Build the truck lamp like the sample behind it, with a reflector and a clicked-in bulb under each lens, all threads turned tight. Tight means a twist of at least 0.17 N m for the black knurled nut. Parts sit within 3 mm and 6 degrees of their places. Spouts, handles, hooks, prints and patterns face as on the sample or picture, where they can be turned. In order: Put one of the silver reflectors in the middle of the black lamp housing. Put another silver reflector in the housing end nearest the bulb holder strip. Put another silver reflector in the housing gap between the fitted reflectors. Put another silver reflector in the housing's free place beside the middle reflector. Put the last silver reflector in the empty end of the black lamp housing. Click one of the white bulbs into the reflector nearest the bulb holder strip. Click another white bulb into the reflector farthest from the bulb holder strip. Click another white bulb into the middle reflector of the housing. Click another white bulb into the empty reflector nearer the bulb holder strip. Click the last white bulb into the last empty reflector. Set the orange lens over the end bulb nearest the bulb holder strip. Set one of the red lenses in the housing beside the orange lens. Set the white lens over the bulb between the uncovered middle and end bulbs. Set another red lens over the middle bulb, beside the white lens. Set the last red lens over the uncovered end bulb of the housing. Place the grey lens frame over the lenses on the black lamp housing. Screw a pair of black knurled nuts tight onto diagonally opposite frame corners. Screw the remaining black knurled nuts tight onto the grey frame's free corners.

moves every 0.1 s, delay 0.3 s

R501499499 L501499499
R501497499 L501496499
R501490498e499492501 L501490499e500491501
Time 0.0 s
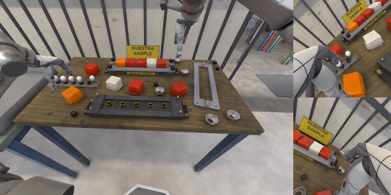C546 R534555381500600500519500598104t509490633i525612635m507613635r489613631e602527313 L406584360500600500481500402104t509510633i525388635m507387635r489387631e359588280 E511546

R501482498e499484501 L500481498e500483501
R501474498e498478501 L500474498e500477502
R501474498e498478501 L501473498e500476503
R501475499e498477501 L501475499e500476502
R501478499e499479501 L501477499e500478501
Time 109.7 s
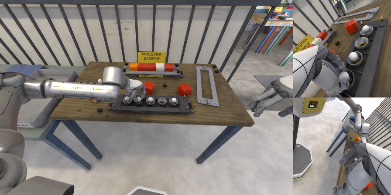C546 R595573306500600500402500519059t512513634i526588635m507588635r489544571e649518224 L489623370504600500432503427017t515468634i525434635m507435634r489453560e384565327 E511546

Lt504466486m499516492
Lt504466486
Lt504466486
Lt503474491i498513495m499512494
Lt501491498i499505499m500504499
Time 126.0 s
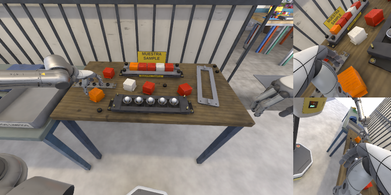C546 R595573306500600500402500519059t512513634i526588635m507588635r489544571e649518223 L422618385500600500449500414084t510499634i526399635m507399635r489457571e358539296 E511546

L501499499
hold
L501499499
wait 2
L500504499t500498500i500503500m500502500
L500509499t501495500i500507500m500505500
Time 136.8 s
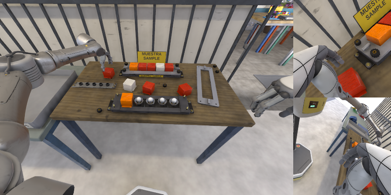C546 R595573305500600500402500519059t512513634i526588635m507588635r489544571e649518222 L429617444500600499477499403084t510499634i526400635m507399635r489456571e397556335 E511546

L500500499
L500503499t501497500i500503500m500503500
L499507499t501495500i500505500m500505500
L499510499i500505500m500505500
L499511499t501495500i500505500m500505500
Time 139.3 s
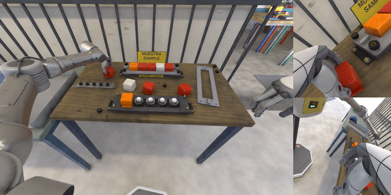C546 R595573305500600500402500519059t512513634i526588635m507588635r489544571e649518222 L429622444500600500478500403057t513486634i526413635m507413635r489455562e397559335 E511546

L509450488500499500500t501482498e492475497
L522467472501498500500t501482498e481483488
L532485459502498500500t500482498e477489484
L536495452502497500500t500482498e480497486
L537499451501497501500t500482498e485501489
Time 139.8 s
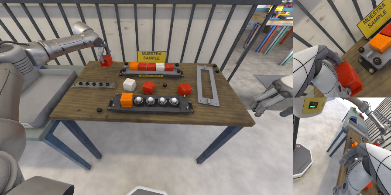C546 R595573305500600500402500519059t512513634i526588635m507588635r489544571e649518222 L433599439499600501479501402057t513486634i526413635m507413635r489453560e391547332 E511546

L538499452501497501500t500482498e491499493
L538502452501498500500t500482498
L539501452501498500500t500482498
L538499453502498500500t500481498i500509499
L538500452501497501500t500481498
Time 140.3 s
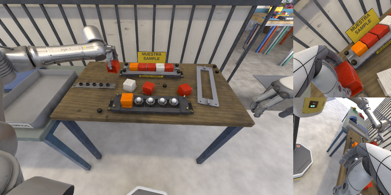C546 R595573305500600500402500519059t512513634i526588635m507588635r489544571e649518222 L452598415498600505484505401057t513486634i526414635m507413635r489453560e383545326 E511546

L538500452501497501500t500481498
L538500452501497501500t500482497e516504513
L539500452501498501500t500482497e521506516
L538500452501498501500t500481497e526506519
L537503453501497501500t500481498e531510520
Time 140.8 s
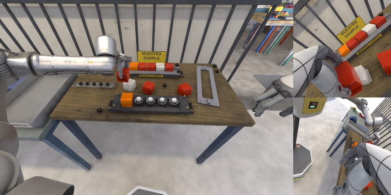C546 R595573306500600500402500519059t512513634i526588635m507588635r489544571e649518222 L471598391496599509489509401057t513486634i526414635m507413635r489453560e386547329 E511546

L536505454501497501500t500482498e536512521
L529515463501498501500t500482498e532516517
L517527479t500481498
L506533491t500481498
L500528497t501481498
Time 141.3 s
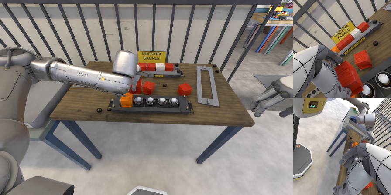C546 R595573306500600500402500519059t512513634i526588635m507588635r489544571e649518223 L488600369494599513494512401057t513487634i526414635m507413635r489453560e400552338 E511546

L499518498t501481497
Lt501481497
Lt501481497
Lt501482498
Lt501482498
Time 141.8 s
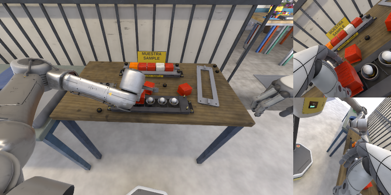C546 R595573305500600500402500519059t512513634i526588635m507588635r489544571e649518222 L490612367494599512494512401057t513486634i526414635m507413635r489453560e403561338 E511546

L498500500t501482498
L498502499500499500500t501481498
L498505499t501481498
L498506499t501481498
L498508500t501481497
L499510501t501481497
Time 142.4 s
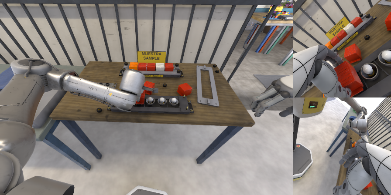C546 R595573306500600500402500519059t512513634i526588635m507588635r489544571e649518222 L490613367494599512494512401057t513486634i526414635m507413635r489453560e403562338 E511546

L499511501t501481497
L498509500t501482498
L498506499t501482498
L499502499t501482498
L500500499t501481498e503498501
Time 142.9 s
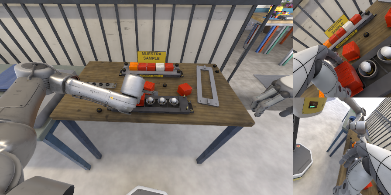C546 R595573306500600500402500519059t512513634i526588635m507588635r489544571e649518222 L490618368493599512495511401057t513486634i526414635m507413635r489453560e402565337 E511546

L501499499t501481498e505497502
L501499499501499499500t501481498
L499500499500499497500t501481497
L497500498500500496500t501481497
L497500497500500496500t501481498
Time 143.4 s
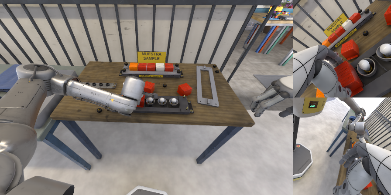C546 R595573306500600500402500519059t512513634i526588635m507588635r489544571e649518222 L490620368493599512495512401057t513486634i526414635m507413635r489453560e403566338 E511546

L497500497499500497500t501482498
L497500499498500497500t501481498
L498502501495500498500t501482498
L498504504491500499500t501482498
L499503505490500500500t501482498
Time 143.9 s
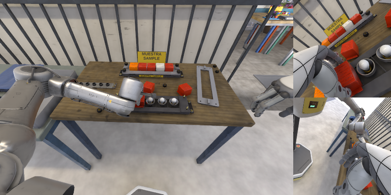C546 R595573306500600500402500519059t512513634i526588635m507588635r489544571e649518222 L490621367499599511496511401057t513486634i526413635m507413635r489453560e399566336 E511546

Lt501482498
Lt501482497
Lt501482497
L499499499t501482498
Lt501482498
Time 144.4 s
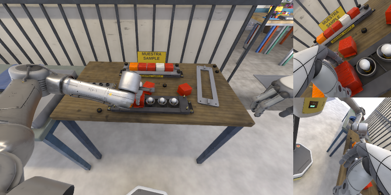C546 R595573306500600500402500519059t512513634i526588635m507588635r489544571e649518222 L489622369500600500496500400057t513486634i526413635m507413635r489453560e399565336 E511546

Lt501482498m499509499
L499500499t501482498
Lt501482498
Lt501482498m499509498
Lt501482498
Lt501482498
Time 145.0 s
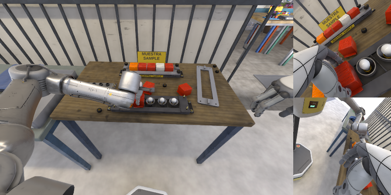C546 R595573306500600500402500519059t512513634i526588635m507588635r489544571e649518222 L489622369500600500496500400057t513486634i526414635m507413636r489453560e399565336 E511546

L499500500t501486499i499507500m500507499
Lt500495500i500502500m500502500
L499501499t500501500i500499500m500499500
hold
L499500499i500499500m500499500
Lt500501500i500499500m500499500
Lt500503500i500497500m500497500
L499498499t499506500i500494500m500493500r500502503
L499496499t499508500i500491500m500491500r500503507
L499490499t499508500i499490500m500490500r500503507
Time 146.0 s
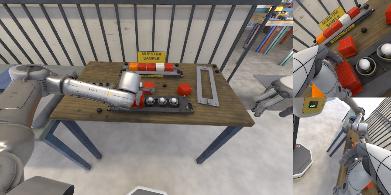C546 R595573306500600500402500519059t512513634i526588635m507588635r489544571e649518223 L489623369500600500496500400061t512489634i526412635m507411636r489453560e399565336 E511546

L498483500500501500500r500501506
L497478503500506500500r500500504e493483499
L495478507500511500500r500500503e487478496
L494483511500515500500
L493489513500518499500
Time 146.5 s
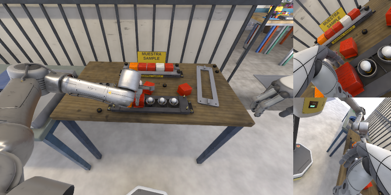C546 R595573306500600500402500519059t512513634i526588635m507588635r489544571e649518222 L489618369500600500495500400083t511499634i525399636m507399636r489456568e397561336 E511546

L492493514500520499500r500500501
L492495513500521499500
L492496513500520500500
L492496513501520499500
L492497514501520499500
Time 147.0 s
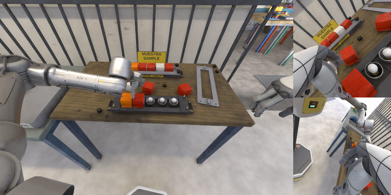C546 R595573306500600500402500519059t512513634i526588635m507588635r489544571e649518222 L486612375500600500465500406084t510499634i525399636m507399636r489456571e389553331 E511546

L492498514500520499500
L493498514500520500500
L493498513500520500500e501484500
L492498513500520500500
L492498514500520499500
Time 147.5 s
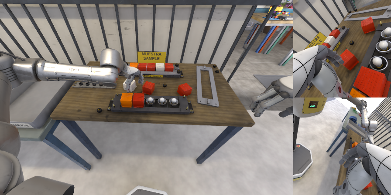C546 R595573306500600500402500519059t512513634i526588635m507588635r489544571e649518222 L483611383500600500434500425084t510499634i525399636m507399636r489456571e385548328 E511546

L493499514500520499500
L493500513500520500500
L493500513500520501500
L493500513500520500500
L493500512501519500500
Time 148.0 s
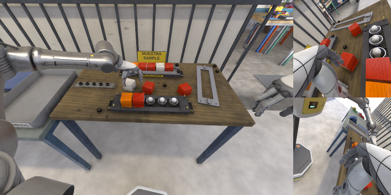C546 R595572306500600500402500519059t512513634i526588635m507588635r489544571e649518222 L479610390500600500411500453084t510499634i525399636m507399636r489456571e387541330 E511546

L493500511501519500500
L493501512500519500500
L494502512500518500500e520510512
L494503512500518500500
L494502511500517501500
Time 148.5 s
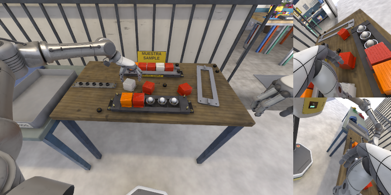C546 R595572305500600500402500519059t512513634i526588635m507588635r489544571e649518222 L476610397500600500401500487084t510499634i525399636m507399636r489456571e393545334 E511546

L494504510500517501500
L494504511500516500500
L494507510500516500500
L495509509500514501500
L496512506501511501500
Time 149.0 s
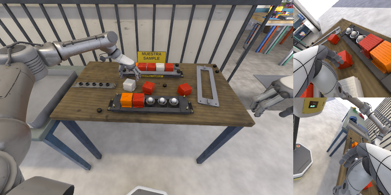C546 R595573305500600500402500519059t512513634i526588635m507588635r489544571e649518222 L473613404500600500402500518084t510499634i525399636m507399636r489456571e404551339 E511546

L497512504501507500500
L497508501500503500500
L499502500
hold
hold
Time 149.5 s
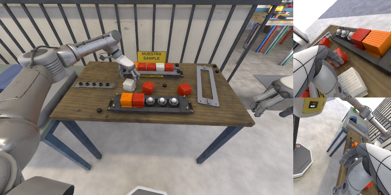C546 R595573305500600500402500519059t512513634i526588635m507588635r489544571e649518222 L471618407501600500407501537084t510499634i525399636m507399636r489456571e413556343 E511546

hold
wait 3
L499498498
hold
hold
hold
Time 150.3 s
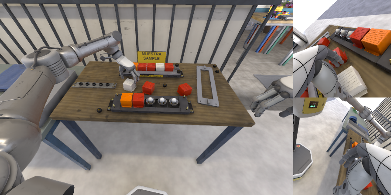C546 R595573305500600500402500519059t512513634i526588635m507588635r489544571e649518222 L472618408500600500407500537084t510499634i525399636m507399636r489456571e413555343 E511546

L499504499t501496500i500503500m500503500
L500509499t501495500i500504500m500505500
L500512499t501495500i500504500
L500512498t501495500i500505500m500505500e506504501
L499513498t501495500i500505500m500505500
L499513498t501495500i500505500m500505500
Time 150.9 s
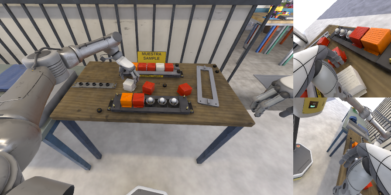C546 R595573305500600500402500519059t512513634i526588635m507588635r489544571e649518222 L472621408500600500407500537077t511495634i525402635m507402636r489456571e414557343 E511546

L499509499t501495500i500505500m500505500
L499503499t501495500i500505500m500505500
Lt501495500i500505500m500505500
Lt500501500i500505500m500505500
Lt500497500i500501500m500502499
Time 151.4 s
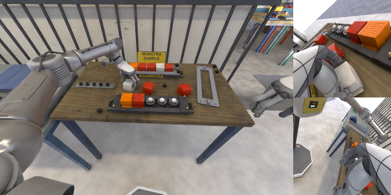C546 R595573305500600500402500519059t512513634i526588635m507588635r489544571e649518222 L472627408500600499407500537062t512488634i525410635m507410636r489456571e415560343 E511546

Lt501489500i500503500m500504499r500500498
Lt501481498i500505499m500506498r500500497
Lt501481498i500507499m500508498r500500497
Lt501482498i499509499m500510498r500500497
Lt501482498i499510499r500500497
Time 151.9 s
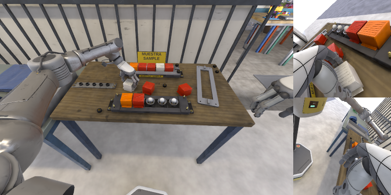C546 R595573305500600500402500519059t512513634i526588635m507588635r489544571e649518222 L471627407500600500407500537058t512487634i525412636m507412635r489456570e415560343 E511546

Lt501482497r500500497
L499497499t501482497r500500497
L499491499t501482497r500499497
L500481498t501482497r500499497
L502469496500497500500t501482498r500499497
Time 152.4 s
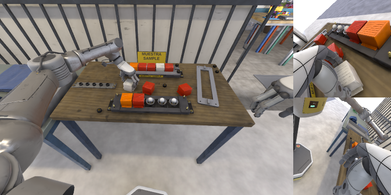C546 R595573305500600500402500519059t512513634i526588635m507588635r489544571e649518222 L472627407500600500407500537057t513486634i526413635m507413635r489456565e415560343 E511546

L506459494500494500500t501482498r500499498
L511457490501488499500t501482498e480476494
L516462486501483499500t501482498r500499499e476475492
L517472483500481498500t501482498
L518481483500480498500t501482498
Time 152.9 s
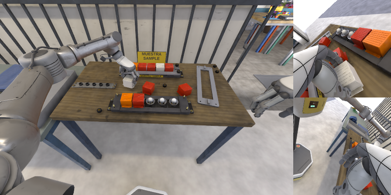C546 R595573305500600500402500519059t512513634i526588635m507588635r489544571e649518222 L473614406500600500405500531057t513486634i526413635m507413635r489455561e408551341 E511546

L519488483501480498500t501481497
L519492483501480498500t501481497
L518495483501480498500t501481498
L518497483501479498500t501482498e492485494
L519497483501479498500t501482498e496484496
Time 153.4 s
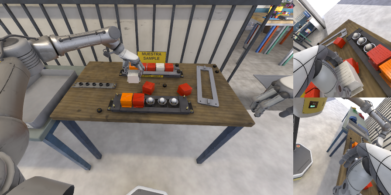C546 R595573305500600500402500519059t512513634i526588635m507588635r489544571e649518222 L483602399502600502400502497057t513486634i526413635m507413635r489454560e397542336 E511546

L519498482501480498500t501482497e499489498
L519499482501480499500t501481497e500500500
L519500483501480499500t501481497e504506503
L520500483502480499500t501482498e505514505
L520499483502480499500t501482498e509516507
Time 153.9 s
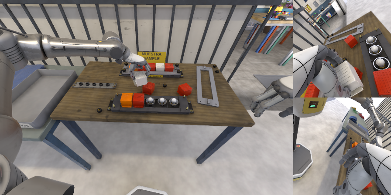C546 R595573305500600500402500519059t512513634i526588635m507588635r489544571e649518222 L493601390503600504408504461057t513486634i526413635m507413635r489454560e394536334 E511546

L519498483502479499500t501482498
L519498484502479499500t501481498
L520499483502480499500t501481498
L519500483501480499500t501481497
L519500484501480500500t501481497
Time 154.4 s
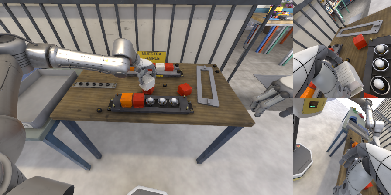C546 R595573305500600500402500519059t512513634i526588635m507588635r489544571e649518222 L503601382501600508428507431057t513486634i526413635m507413635r489454560e399543337 E511546

L519501484501481500500t501482497
L518502485502481500500t501482497
L517503485502482500500t501482498e538507512
L516505485501483501500t501482498e538506510
L516507485501483501500t501481498e541507509
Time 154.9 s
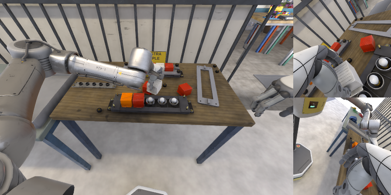C546 R595573305500600500402500519059t512513634i526588635m507588635r489544571e649518222 L513602374499599510457509410057t513486634i526413635m507413635r489454560e414549344 E511546

L515511486501484501500t501481498
L514515488501485501500t501481498
L509517492501489501500t501481497
L505517494500494501500t501481497
L501511497500498500500t501481497
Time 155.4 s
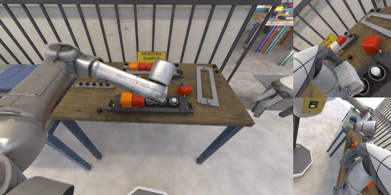C546 R595573305500600500402500519059t512513634i526588635m507588635r489544571e649518222 L521606367495599512486511402057t513486634i526413635m507413635r489454560e433554347 E511546

Lt501482498
Lt501482498
Lt501482498
Lt502481498
L499500499501499500500t502481498
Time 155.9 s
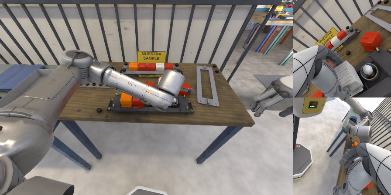C546 R595573305500600500402500519059t512513634i526588635m507588635r489544571e649518222 L524612366494599512494512401057t513486634i526413635m507413635r489454560e437558347 E511546

L498502498t502481498
L498505498500499501500t502481497
L498507500t502481497
L498509501t502481497
L497511500t502482498m499509499
L497510499t502482498e500505499
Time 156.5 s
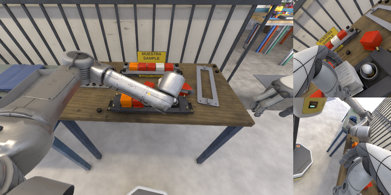C546 R595573305500600500402500519059t512513634i526588635m507588635r489544571e649518222 L524614365493599512495512401057t513486634i526413635m507413635r489454560e438560347 E511546

L498507499t502482497e499501500
L499503500t502481497
Lt502481497
L500499499t502482497
L501499498t501482497
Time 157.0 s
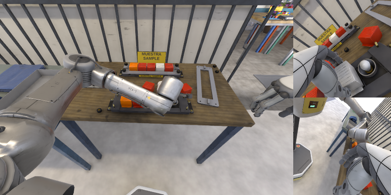C546 R595573305500600500402500519059t512513634i526588635m507588635r489544571e649518222 L523619366493599512495512401057t513486634i526413635m507413636r489454560e437562347 E511546

L500500498500500498500t501482497
L498500499500500496500t501481498
L497500498500500496500t501481498
L497500497500500497500t501481498
L497500498499500497500t501481497
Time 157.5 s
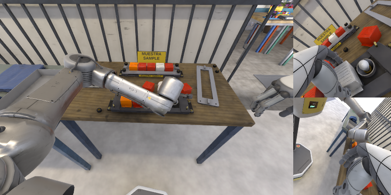C546 R595573305500600500402500519059t512513634i526588635m507588635r489544571e649518222 L523620366494599512495512401057t513486634i525413635m507413636r489454560e436562347 E511546

L497501500496500497500t501482497
L498503503492500498500t501482497
L498504505490500499500t501482497
L499502503493500500500t501482498
L499499501t501482498
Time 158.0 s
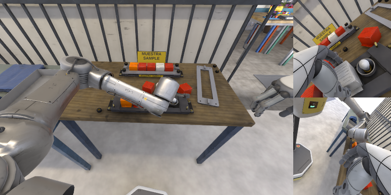C546 R595573305499600500402500519059t512513634i526588635m507588635r489544571e649518222 L523621366500600509496509400057t513485634i525413635m506412636r489454560e433564346 E511546

Lt501482498
Lt501482497
Lt501486499i500507500m500507499
L499500499t500495500i500502500m500502500
Lt500501500i500499500m500499500
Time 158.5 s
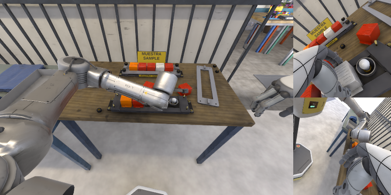C546 R595573305500600500402500519059t512513634i526588635m507588635r489544571e649518222 L523622367499600500496500400057t513486634i525413635m506413636r489454560e432563346 E511546

L499500499
Li500499500m500499500
Lt500501500i500499500m500499500
L499499499t500503500i500497500m500497500
L499498499t499507500i500494500m500494500r500501503
L499496499t499508500i500491500m500491500r500501506
L498489499t499509500i500491500m500491500r500501506
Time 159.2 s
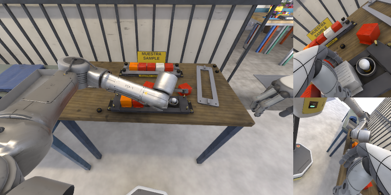C546 R595573306500600500402500519059t512513634i526588635m507588635r489544571e649518222 L523622367499600500496500400062t512489634i526410635m507410636r489454560e432564346 E511546

L497482501r500501506
L494474508500503500500m500497499r500501505e493479502
L489471518500507500500t500501500r500501504
L480477532500511500500
L473488544499515499500
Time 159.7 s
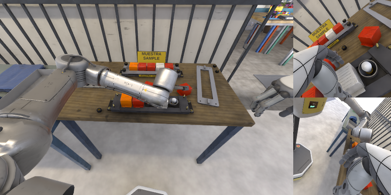C546 R595573305500600500402500519059t512513634i526588635m507588635r489544571e649518222 L522615368499600500494500400084t510499634i526399635m507399636r489456569e431559347 E511546

L470496550500518499500
L470501550500518499500
L474508543500516499500e478498493
L478515535501513499500
L486519522501508499500
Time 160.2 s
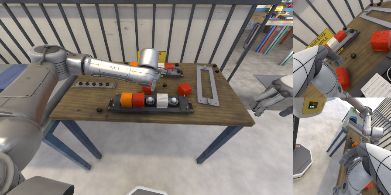C546 R595572306500600500402500519059t512513634i526588635m507588635r489544571e649518222 L510609390499600499468499405084t510499634i526399635m507399635r489456571e415552344 E511546

L492520510
L497512502
L498504500501500500500
L499500499
hold
